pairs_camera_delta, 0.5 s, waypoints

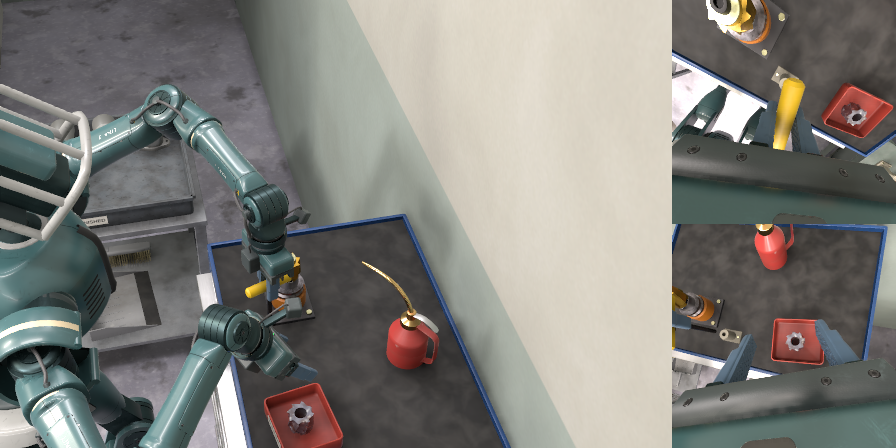R -69 223 1441, 46 34 82, 60 57 -57, 75. L -124 120 1595, -3 72 69, 54 59 -60, 19. Base. Camera 1366, 3 -72 -69

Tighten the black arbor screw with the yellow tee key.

R: position x=-1 y=+0 z=+1 rotation rx=-0.2 ry=+0.2 rz=+0.1 | L: position x=+20 y=-90 z=+7 rotation rx=+1.7 ry=-32.7 rz=-31.3 grip=-19 | base forward=+0 left=+0 turn_left=+0.0
